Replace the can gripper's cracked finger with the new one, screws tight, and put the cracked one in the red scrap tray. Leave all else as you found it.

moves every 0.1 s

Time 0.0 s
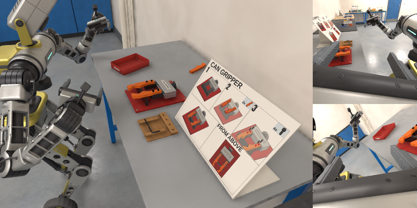C537 R432613428497507600594533501110e378655370 L422602543520507402405526482110e371658592

hold
R500497500 L500497500
R500491500e500491500 L500491500e500491500
R500486500e499485501 L500486500e499485499
R500486500e499485501 L500486500e499485499
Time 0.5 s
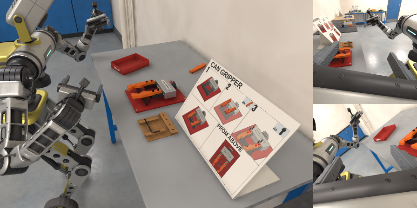C537 R432608428497507600594533501110e378651370 L422598543520507402405526482110e371654592

R500492500e499491500 L500492500e500492500
Re500497500
hold
hold
B500500502
B502500511
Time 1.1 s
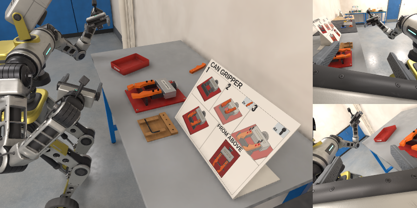C537 R432607428496507600594533501110e379649370 L422597544520507402405526482110e370652592

B504500526
B507500542
R500500501 L500500501 B509500555
B510501565
R501500501 B511501570
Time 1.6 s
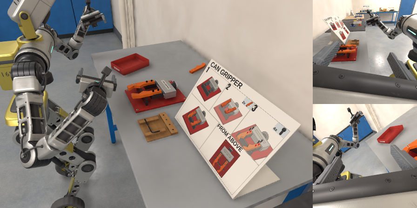C537 R444607443480507598593533517110e400649377 L415596555536507407409526467110e356652595

L499500501 B511501570
B510501566
B509500559
R499500500 B508500548
L501500499 B505500533
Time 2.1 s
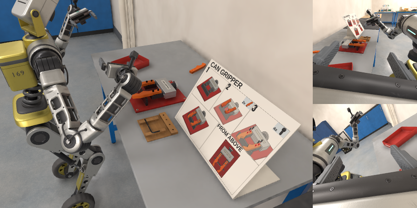C537 R455607467458507591587533538110e428649393 L401597570557507418419526447110e334652594

R500500499 B502500516
R499499498 L500500499
hold
hold
hold
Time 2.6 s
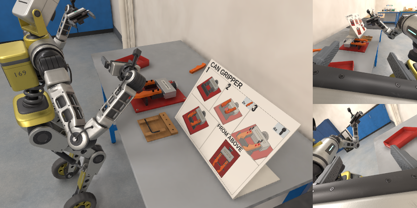C537 R456607470456507589586533540110e431649395 L399597571559507419421526445110e332652594

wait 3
R500500502499499501500
R500501504e504500503
R501502506498498502500e506501505
R501503508497498503500e508501507
R501503511495497504500e511500508
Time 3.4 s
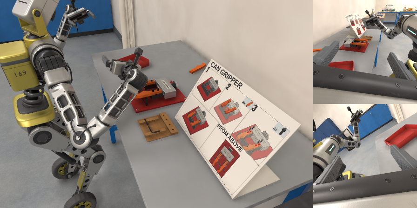C537 R456608472453508588583537541110e433649396 L399597571559507419421526445110e332652594

R501503513495496505500e513499509
R501503515494496505500e515498510
R500504517492496505500e516497512
R499505520490495506500e518495513
R499506521489495506500e519494514
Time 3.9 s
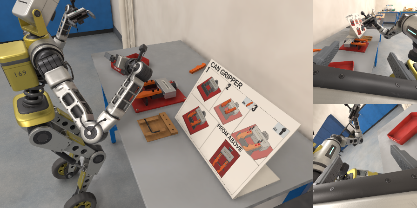C537 R456609480446514583577549542110e442648402 L399597571559507419421526444110e332652594

R499506522487496505500e521492515
R498506523485496505500e522490516
R498507524484496504500e522487517
R498508523482497503500
R498509522481499502500
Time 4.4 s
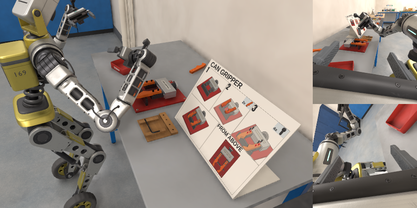C537 R455614493437531571567567531110e454641411 L399597571559507419421526444110e332652594

R499511521480500501500e521480515
R501511520478501500500e521476515
R502512518477503498500e520473514
R504512515477505497500e517472513
R507513511477507496500e515471512
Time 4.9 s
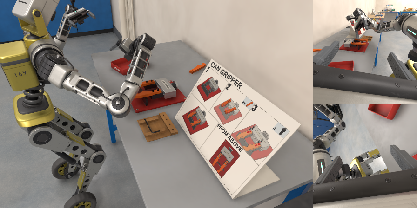C537 R456620504439558554568573499110e464629419 L399597571559507419421526444110e332652594

R510512508477509495500e513470510
R513512506477511494500e511469508
R516511503478512493500e509468507
R518509499479513491500e507468506
R521507495480514491500e505470505
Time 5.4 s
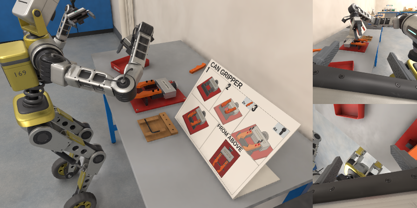C537 R463626506456583535571555457110e470612424 L399597571559507419421526444110e332652594

R523505493482516491500e503469502
R524504491483516490500e501471501 Le500501500
R524502488485516490500e500474501
R523499487486516490500e499476501
R523498486488515491500e498476500
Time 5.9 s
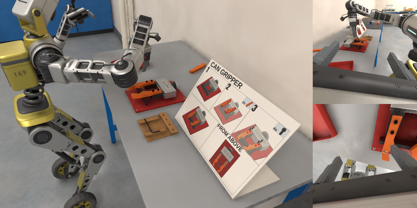C537 R476628501480597516560525424110e470597425 L399597571559507419421526444110e332652594

R521497486490514491500e497478499
R520495486491513492500e496480497
R518495487493512493500e497484499
R515495489494510494500e497487499
R512496490495508495500e497489498
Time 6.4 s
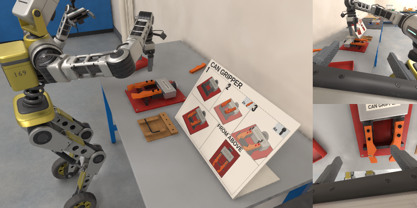C537 R486625494496600504543505410110e469588424 L399597571559507419421526445110e332652594

R509497492496506496500e498492499
R505498495498504497500e499495500
R502499498e499497499
R501500499500501500500
hold
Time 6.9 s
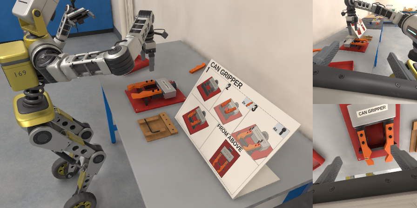C537 R488624491500600500537500407110e468585423 L399597571559507419421526445110e332652594

R500500500
hold
R499502501500506500460
R499506501500520500460
R499511501500535500460
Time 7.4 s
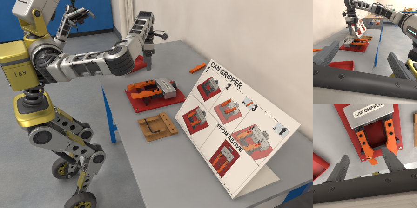C537 R488626491500600500517500401064e468585423 L399597571559507419421526445110e332652594

R499514501500546500460
R499516501500552500460
R499516501500555500480
R499516501500555500500e500500500
R498516501500555500500e500499501
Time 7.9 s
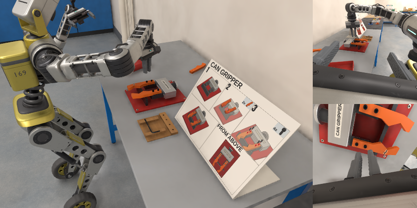C537 R488635492500600500428500430015e468587423 L399597571559507419421526445110e332652594

R498516502500554500500e500501500
R499516502500551500500e501503501
R499515501500542500500e501503501
R499513500500523500500
R500511500
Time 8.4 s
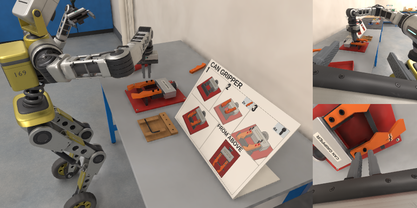C537 R487642492500600500400500492015e468588423 L399597571559507419421526445110e332652594

R500506500
hold
hold
hold
R500505500
R500510500
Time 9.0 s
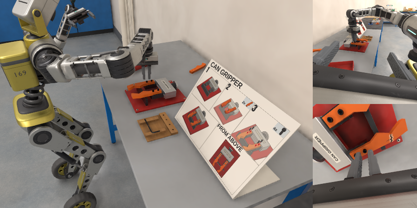C537 R487644492500600500400500491015e469589423 L399597571559507419421526445110e332652594

R500513499500501500500
R500511500
R500506500
hold
R500500500
hold
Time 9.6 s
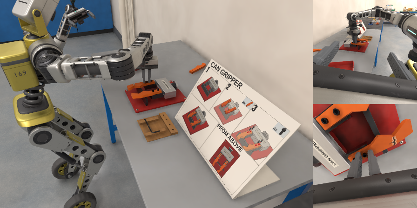C537 R487648492500600500400500492015e469591423 L399597571559507419421526445110e332652594

R500500500500496500485
R500500500500476500500
R500500500500453500500
R500500500500442500500
R500500500500440500500e500500500
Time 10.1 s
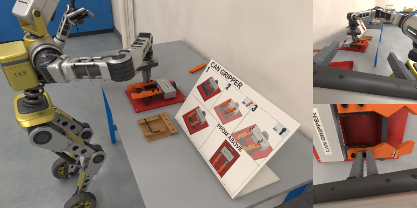C537 R487648492500600500420500440009e469592422 L399597571559507419421526445110e332652594

R500500500500440500500
R500500500500440500500
R500500500500440500500
R500500500499440500500
R500500500499440500500
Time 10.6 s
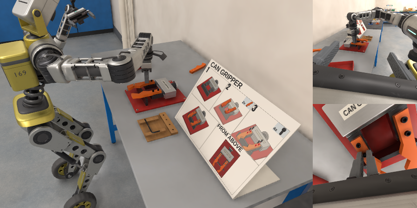C537 R487648492500600500507500400009e469593422 L399597571559507419421526445110e332652594

R500500500500440500500e500500500
R500500500500440500500
R500500500500440500500
R500500500500440500500
R500500500500439500500
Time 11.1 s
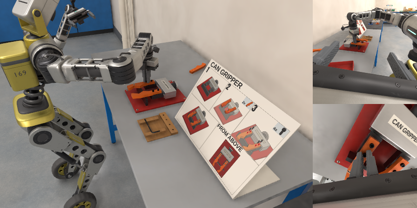C537 R487648492500600500592500462009e469594422 L399597571559507419421526445110e332652594

R500500500500439500500e500500500
R500500500500440500500
R500500500500440500500
R500500500499440500500
R500500500499440500500
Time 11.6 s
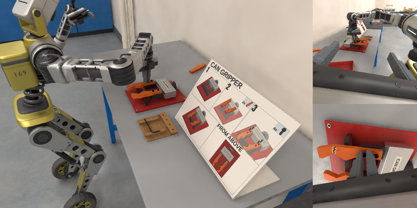C537 R487648492500600500568500574009e469596422 L399597571559507419421526445110e332652594

R500500500500440500500e500499501
R500500500500440500500
R500500500499440500500
R500500500499440500500
R500500500500440500500
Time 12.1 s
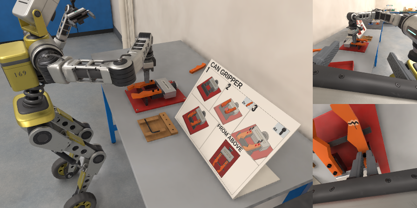C537 R487648492500600500464500593009e470596422 L399597571559507419421526445110e332652594

R500500500500440500500e500499500
R500500500499444500500
R500500500499464500500
hold
R500500500500498500500
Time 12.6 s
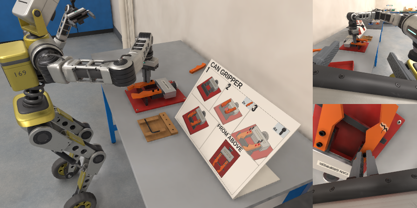C537 R487648492500600500410500543009e470596422 L399597571559507419421526445110e332652594

hold
R500500500500504500515
R500500500500525500506
R500500500500547500500
R500500500500558500500
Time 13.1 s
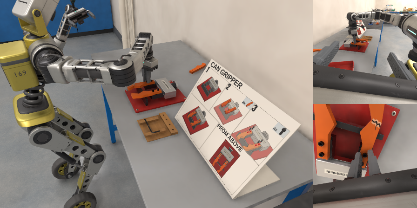C537 R487648492500600500423500564015e470597423 L399597571559507419421526445110e332652594

R500500500501560500500e499496498
R500500500501560500500
R500499500500560500500
R500500500500560500500
R500500500500560500500
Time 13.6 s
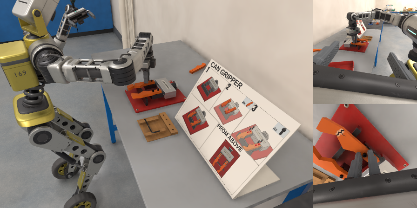C537 R487648492500600500532500595015e470596422 L399597571559507419421526445110e332652594

R500500500500560500500e499495499
R500500500500560500500
R500500500500560500500
R500500500500560500500
R500500500500560500500
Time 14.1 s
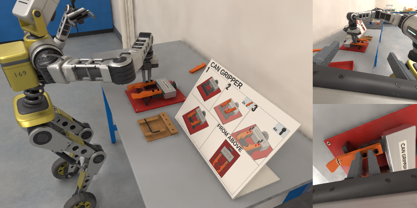C537 R487648492500600500597500524015e469594423 L399597571559507419421526445110e332652594

R500500500500560500500
R500500500500560500500e499495498
R500500500500560499500
R500500500500560499500
R500500500500560500500
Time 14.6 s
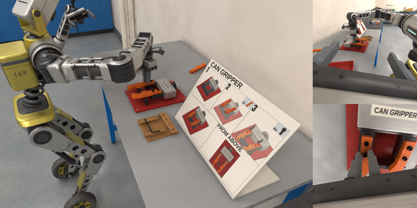C537 R487648492500600500557500418015e469593423 L399597571559507419421526445110e332652594

R500500500500560500500
R500500500500560500500e499495499
R500500500500560500500
R500500500500561500500
R500500500500561500500
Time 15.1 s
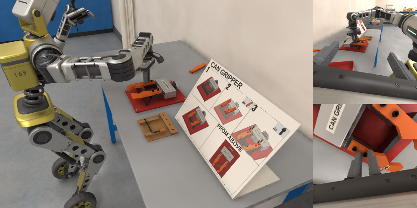C537 R487648492500600500461500408015e469592423 L399597571559507419421526445110e332652594

R500500500500560500500
R500500500500560500500
R500500500500556500500e499495500
R500500500500535500500
R500500500500513500500
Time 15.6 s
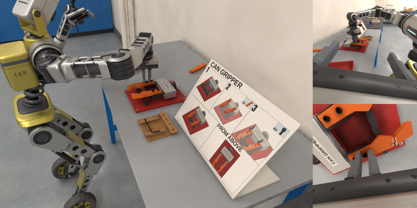C537 R487648492500600500400500490015e469590423 L399597571559507419421526445110e332652594

R500500500
hold
R500500500500496500493
R500500500500475500500
R500500500500453500500
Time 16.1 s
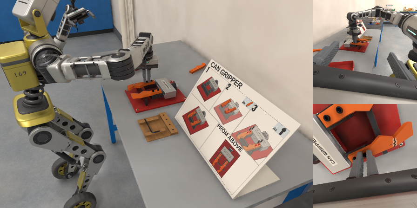C537 R487648492500600500403500478009e469591423 L399597571559507419421526445110e332652594

R500500500500442500500
R500500500500440500497
R500500500500440500505e500500500
R500500500500440500500
R500500500500440500500
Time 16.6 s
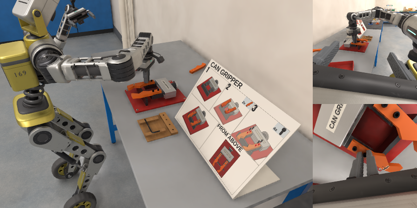C537 R487648492500600500464500407009e469592422 L399597571559507419421526445110e332652594

R500500500500440500500
R500500500500440500500
R500500500500440500500e500500500
R500500500500440500500
R500500500500440500500
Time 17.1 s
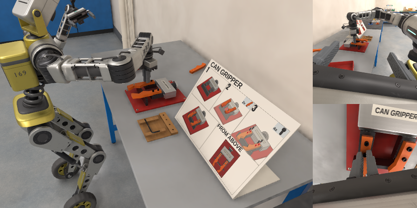C537 R487648492500600500575500434009e469593422 L399597571559507419421526445110e332652594

R500500500500440500500
R500500500500440500500
R500500500500440500500e500500500
R500500500500440500500
R500500500500439500500
